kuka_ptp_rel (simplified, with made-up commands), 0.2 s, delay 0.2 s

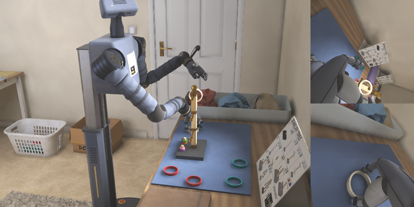R joints 39 -11 -89 68 11 -55 50, 393 239 24, 0 0 -100, 74 68 0, 64, tips 16 10 125, 23 90 128, 5 87 125, -10 40 61, -20 39 55. L joints -9 33 29 123 97 -74 87, 429 258 377, 18 -97 15, -71 -2 71, 86, tips 15 4 124, 24 -97 126, 7 -98 125, -10 -40 66, -22 -39 60. Torso joints 819. Base. Camera 655 -1616 892, -24 91 -35, 97 24 -4

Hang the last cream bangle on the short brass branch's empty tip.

R: PTP_REL {A1 0.54, A2 2.80, A3 1.49, A4 6.88, A5 0.69, A6 -3.15, A7 0.24}
R: GRIP(48.9)
R: SET_ring({ring_x 0.1, ring_y 0.9, ring_z -1.1})
R: SET_little({little_x -0.4, little_y 1.2, little_z -1.2})
L: PTP_REL {A1 -0.02, A2 -0.01, A3 -0.03, A4 0.15, A5 -0.07, A6 0.04, A7 0.11}
L: GRIP(86.0)
